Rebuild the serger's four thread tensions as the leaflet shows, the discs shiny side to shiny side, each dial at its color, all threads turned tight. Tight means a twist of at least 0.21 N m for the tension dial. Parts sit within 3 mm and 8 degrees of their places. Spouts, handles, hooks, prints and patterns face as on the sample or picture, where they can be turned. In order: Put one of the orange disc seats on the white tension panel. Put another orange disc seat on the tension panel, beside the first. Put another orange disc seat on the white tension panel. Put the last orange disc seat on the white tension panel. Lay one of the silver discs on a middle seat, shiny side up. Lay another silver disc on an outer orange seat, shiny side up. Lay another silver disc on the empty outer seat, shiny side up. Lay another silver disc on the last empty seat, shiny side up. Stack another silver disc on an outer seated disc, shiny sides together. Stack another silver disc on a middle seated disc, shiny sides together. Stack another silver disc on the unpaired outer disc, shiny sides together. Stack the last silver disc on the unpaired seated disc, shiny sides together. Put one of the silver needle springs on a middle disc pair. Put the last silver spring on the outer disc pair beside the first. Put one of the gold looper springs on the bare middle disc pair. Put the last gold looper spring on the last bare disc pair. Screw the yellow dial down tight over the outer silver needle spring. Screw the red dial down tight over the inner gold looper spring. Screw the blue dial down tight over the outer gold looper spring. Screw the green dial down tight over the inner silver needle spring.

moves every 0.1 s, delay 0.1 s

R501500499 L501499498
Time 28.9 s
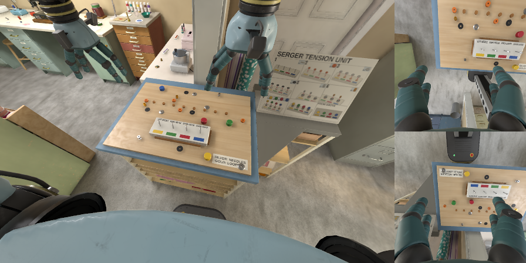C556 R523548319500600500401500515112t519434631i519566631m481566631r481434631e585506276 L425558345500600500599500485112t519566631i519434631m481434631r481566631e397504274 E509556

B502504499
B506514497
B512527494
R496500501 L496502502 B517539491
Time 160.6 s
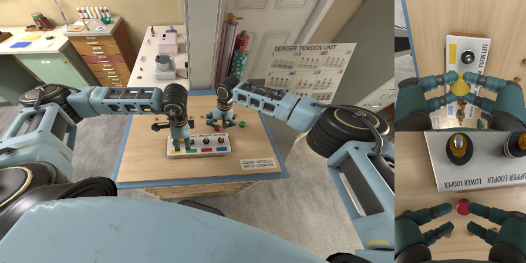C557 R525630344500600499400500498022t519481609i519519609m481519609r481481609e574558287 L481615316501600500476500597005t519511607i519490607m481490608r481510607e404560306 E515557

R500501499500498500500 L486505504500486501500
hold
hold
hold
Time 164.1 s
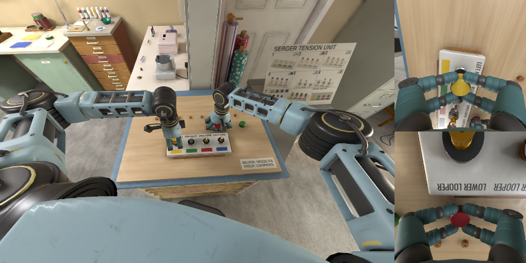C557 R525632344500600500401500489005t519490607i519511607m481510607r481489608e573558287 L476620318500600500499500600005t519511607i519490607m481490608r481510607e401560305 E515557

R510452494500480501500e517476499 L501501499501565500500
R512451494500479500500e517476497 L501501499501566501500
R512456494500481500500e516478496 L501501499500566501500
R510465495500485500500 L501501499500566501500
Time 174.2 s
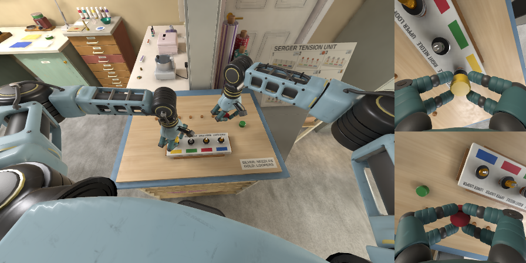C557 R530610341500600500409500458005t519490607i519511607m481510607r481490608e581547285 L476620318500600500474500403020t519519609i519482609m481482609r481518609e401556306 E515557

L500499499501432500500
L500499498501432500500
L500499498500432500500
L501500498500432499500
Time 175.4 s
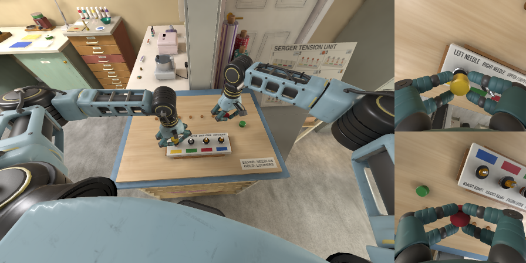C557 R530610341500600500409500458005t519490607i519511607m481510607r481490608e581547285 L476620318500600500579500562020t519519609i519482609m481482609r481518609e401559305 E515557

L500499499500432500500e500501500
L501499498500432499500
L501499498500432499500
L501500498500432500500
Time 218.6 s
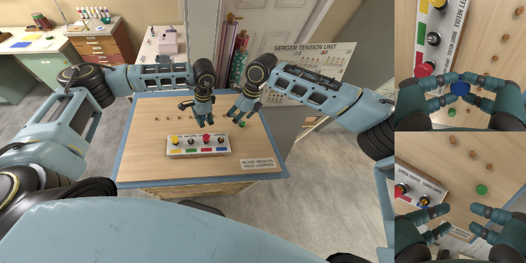C557 R549607340500600500579500561028t519478609i519522609m481522609r481478609e595550278 L507612336499600500454500589003t519510607i519490607m481489607r481510607e434554320 E515557

R554503524500482500500 L540503467500461499500
R551503522501483499500 L538505468500462499500
R541503518501486499500 L531509475500468500500
R530502513501490499500 L521511481500476500500
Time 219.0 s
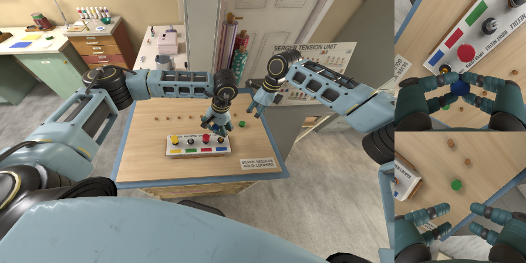C557 R568609349499600500564501577028t519478609i519522609m481522609r481478609e596551277 L521613325499600500419499559003t519510607i519490607m481489607r481510607e446556320 E515557

R516500507 L511509490
R506499503 L503504495500494499500
hold
hold
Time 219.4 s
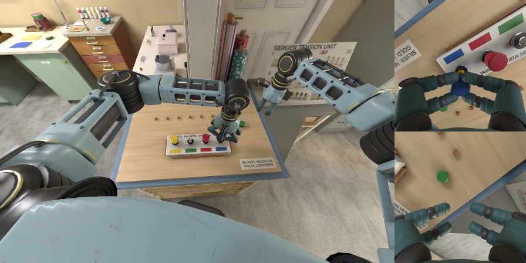C557 R574609351500600500559500581028t519478609i519522609m481522609r481478609e596551278 L525616321499600500410499544003t519510607i519490607m481489607r481510607e449558320 E515557

hold
hold
hold
R498499499 L499500500
R497499499 L498500501
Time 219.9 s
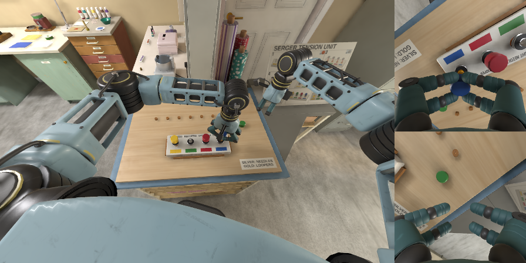C557 R574609352500600500559500581028t519478609i519522609m481522609r481478609e596551278 L525616321499600500410500544003t519510607i519490607m481489607r481510607e449558320 E515557

hold
L499500500
hold
hold
hold
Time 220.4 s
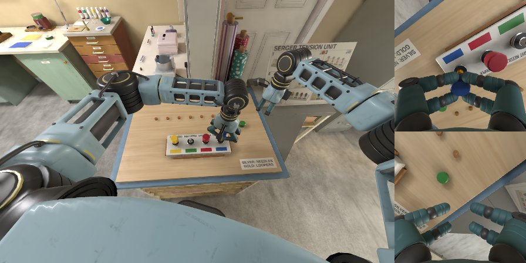C557 R573609352500600500559500581028t519478609i519522609m481522609r481478609e595551278 L525616322499600500410500544003t519510607i519490607m481489607r481510607e449558320 E515557

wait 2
L499499498
L498499497
hold
L499501498
L499503499
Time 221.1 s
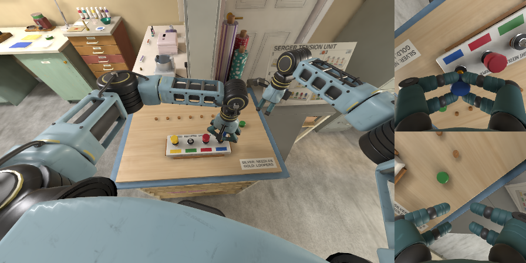C557 R573609352500600500559500581028t519478609i519522609m481522609r481478609e595551278 L525616321499600500410500544003t519510607i519490607m481489607r481510607e449558320 E515557

L499505499
L499506499
L499506499
L499504499
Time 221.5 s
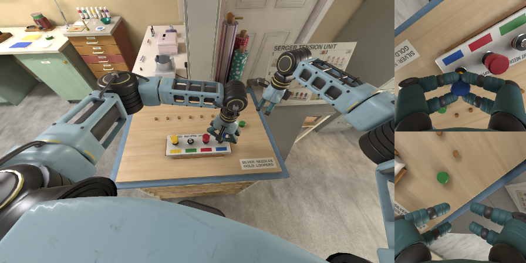C557 R573609352500600500559500581028t519478609i519522609m481522609r481478609e595551278 L525618321499600500410500544003t519510607i519490607m481489607r481510607e449559320 E515557

L499503499
L500502499
hold
L500501499
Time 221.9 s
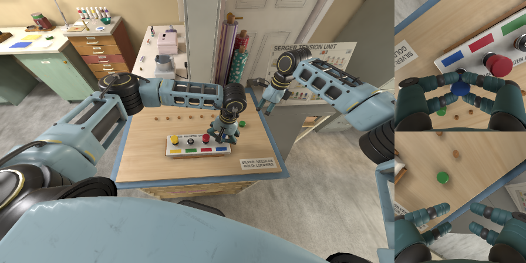C557 R573609352500600500559500581028t519478609i519522609m481522609r481478609e595551278 L525620321499600500410500544003t519510607i519490607m481489607r481510607e449559320 E515557

hold
L499501499
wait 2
L500501499500522500500
L500501499500545500500
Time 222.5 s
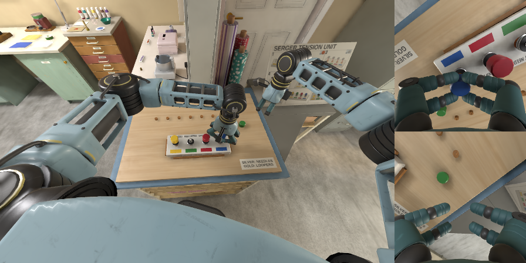C557 R573609352500600500559500581028t519478609i519522609m481522609r481478609e595551278 L525620321500600500411500545003t519510607i519490607m481489607r481510607e449559320 E515557

L500501499500561500500
L500501499500565500500
L500501499500566500500
L500501499500566501500
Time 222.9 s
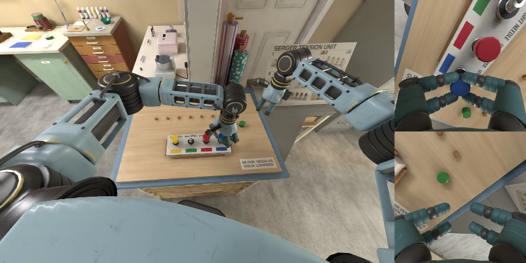C557 R573609352500600500559500581028t519478609i519522609m481522609r481478609e596551278 L525620321500600500461500592003t519510607i519490607m481489607r481510607e449558320 E515557

L500501499500566501500
L500501499500567501500
L500501499499567500500
L500501499499566500500
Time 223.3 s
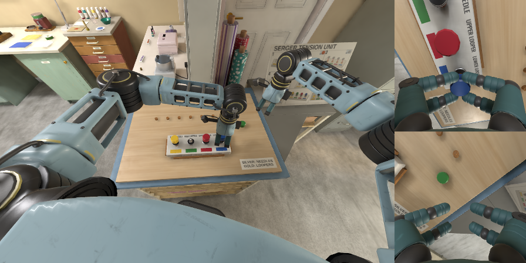C557 R573609352500600500559500581028t519478609i519522609m481522609r481478609e596551278 L525620321499600500539500592003t519510607i519490607m481489607r481510607e449556320 E515557

L499501499499566500500
L499500499500566500500
L499500499500566500500
L499500499500566500500
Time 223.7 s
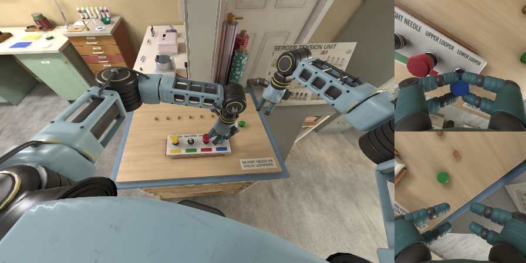C557 R573609352500600500559500581028t519478609i519522609m481522609r481478609e595551278 L525620321500600500593500536003t519510607i519490607m481489607r481510607e449555320 E515557

L499500499500566501500
L499500499500566501500
L499500499500566500500
L499500499499566500500
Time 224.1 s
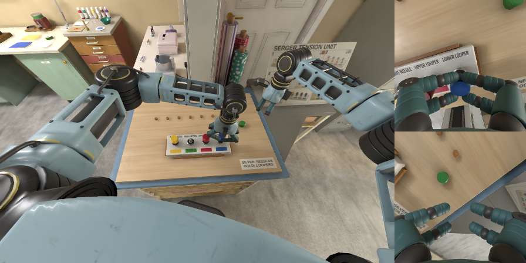C557 R573609352500600500559500581028t519478609i519522609m481522609r481478609e595551278 L525620321499600500586501448003t519510607i519490607m481489607r481510607e449554320 E515557

L499500499499566500500
L499500499500565501500
L499500499500565500500
L499500499500565500500
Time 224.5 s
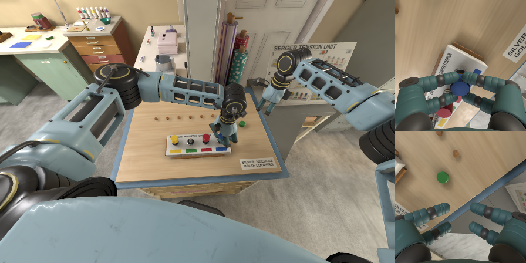C557 R573609352500600500559500581028t519478609i519522609m481522609r481478609e595551278 L525620321500600500523500403003t519510607i519490607m481489607r481510607e449553320 E515557

L499500499499566501500
L499500499500566501500
L499500499500566501500
L499500499500565500500
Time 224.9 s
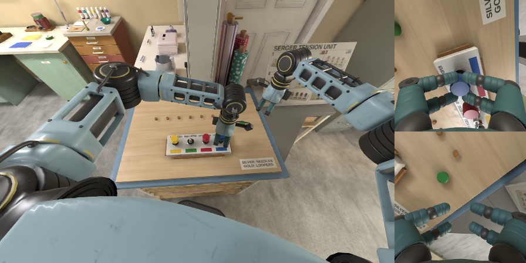C557 R573609352500600500559500581028t519478609i519522609m481522609r481478609e595551278 L525620321500600500454500411003t519510607i519490607m481489607r481510607e449553320 E515557

L499500499499565501500
L499500499500562501500t500495497i500509493m500510492r500490491
L499500499500545501500t500498499i500503498m500504498r500496497
L499500499500524500500t500501500i500499500m500499500r500501500
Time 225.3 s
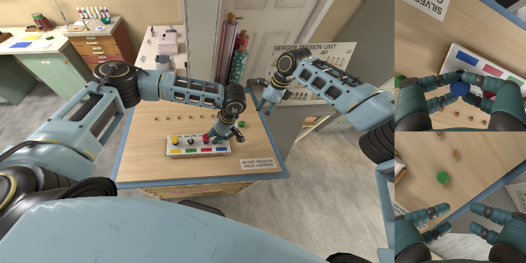C557 R573609352500600500559500581028t519478609i519522609m481522609r481478609e595551278 L525620321499600500405499468003t519510607i519490607m481489607r481511607e450552320 E515557

Lt500503500i500497500m500497500r500503500
L499500499500502500500t500505500i500495500m500495500r500505500
Lt500507501i500494501m500494501r500506501
Lt500507501i500494501m500494501r500506501
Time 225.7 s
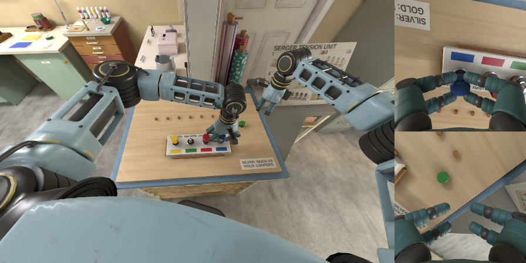C557 R573609352500600500559500581028t519478609i519522609m481522609r481478609e595551278 L525620321499600500402499481014t519515607i519485608m481484608r481516608e450552320 E515557

Lt500503501i500496501m500496501r500503501
L500499499500496500500i500498501m500499501r500501501
L500499499500477500500i500500501
L499499499501455500500t500500501
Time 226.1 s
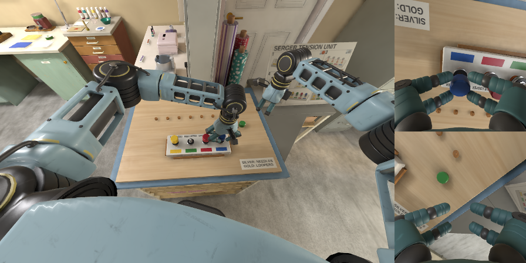C557 R573609352500600500559500581028t519478609i519522609m481522609r481478609e595551278 L525620321499600500404499473020t519518608i519482609m481481609r481519609e450552320 E515557

L499500500501439499500e500500500
L499499500501433499500
L499499499501432499500
L499499499500432500500
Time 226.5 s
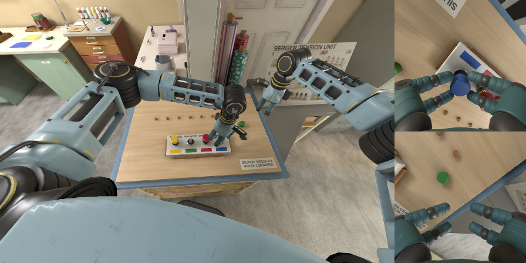C557 R573609352500600500559500581028t519478609i519522609m481522609r481478609e595551278 L525620321499600500450500414020t519518609i519482609m481482609r481518609e450552320 E515557

L499500499500432500500
L500500499501432500500
L499499499501432500500
L499499499501432499500
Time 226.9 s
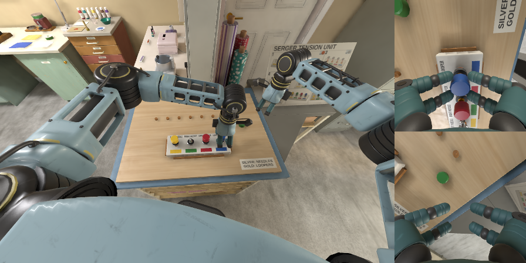C557 R573609352500600500559500581028t519478609i519522609m481522609r481478609e595551278 L525620321499600500520500402020t519518609i519482609m481482609r481518609e450553320 E515557

L499499499501432499500
L499500499501432500500e501500500
L499499499500432500500
L500499499500432500500
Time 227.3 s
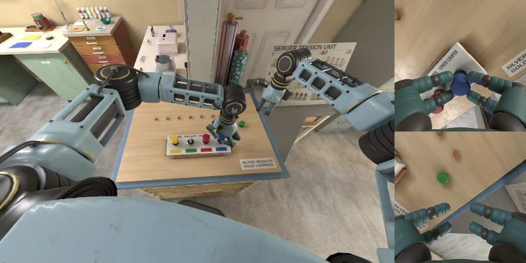C557 R573609352500600500559500581028t519478609i519522609m481522609r481478609e596551278 L525620321499600500586501449020t519518609i519482609m481482609r481518609e449554320 E515557

L500499499501432500500
L499499499501432500500
L499499499501432500500
L499499499501432499500
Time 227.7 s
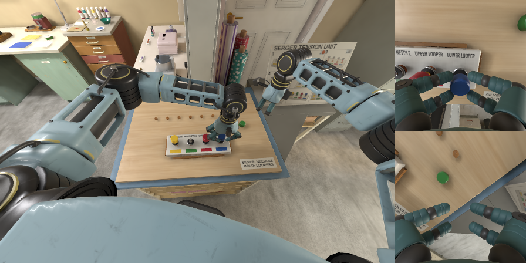C557 R573609352500600500559500581028t519478609i519522609m481522609r481478609e595551278 L525619321499600500596501529020t519518609i519482609m481482609r481518609e449554320 E515557

L499500499501432500500
L499500499500432500500
L500500499500432500500
L500499499501432499500
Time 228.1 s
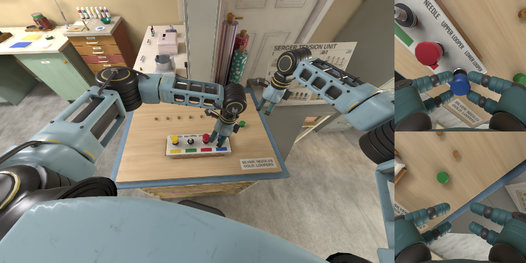C557 R573609352500600500559500581028t519478609i519522609m481522609r481478609e596551278 L525619321499600500543500590020t519518609i519482609m481482609r481518609e449556320 E515557

L499499499501432500500
L499499499501432500500
L499499499500432500500e501501500
Re498498501 L500499499500436499500t500495500i500505500m500505500r500495500
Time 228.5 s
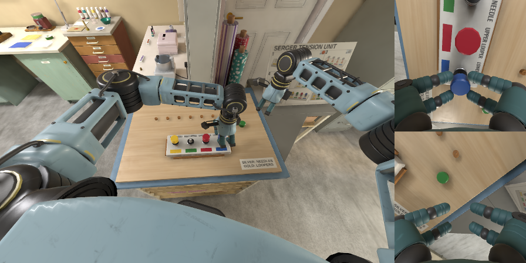C557 R573609352500600500559500581028t519478609i519522609m481522609r481478609e596551278 L525619321499600500453499588020t519518609i519482609m481482609r481518609e449557320 E515557

L499500499500454499500
L499500499500475500500t500495500i500505500m500505500r500495500
Lt500495500i500505500m500505500r500495500
Lt500495500i500503500m500501500r500501500
